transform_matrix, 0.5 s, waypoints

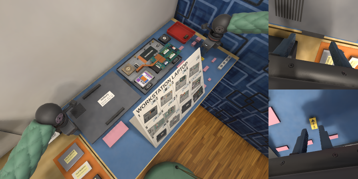R 521 -711 62, -1 1 -100, -6 -100 -1, 27. L 730 114 67, 0 0 -100, -100 0 0, 80. Base. Camera 401 -6 793, 31 -29 -90, -71 -70 -2
right matrix: 0.998 -0.064 -0.006 0.521 -0.064 -0.998 0.006 -0.711 -0.006 -0.005 -1.000 0.062; gripper: 0.027
left matrix: 0.000 -1.000 0.002 0.730 -1.000 0.000 0.000 0.114 0.000 -0.002 -1.000 0.067; gripper: 0.080
base: 0.000 0.000 0.000

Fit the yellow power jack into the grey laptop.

right matrix: 0.997 -0.075 0.003 0.519 -0.075 -0.997 0.001 -0.712 0.003 -0.001 -1.000 0.019
left matrix: 0.000 -1.000 0.004 0.730 -1.000 0.000 -0.001 0.115 0.001 -0.004 -1.000 0.067
